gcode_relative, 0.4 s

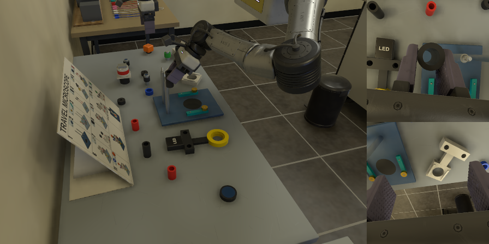R 489 -84 296, 0 0 -100, 0 -100 0, 94. L 463 222 228, 64 -7 -77, -11 -99 0, 27. Base. Camera 645 1016 694, -21 -74 -64, -96 27 -1

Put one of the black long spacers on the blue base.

T2 G91 G1 X-3.2 Y-59.7 Z10.2 A-0.2 B-1.2 C4.8 S20.1
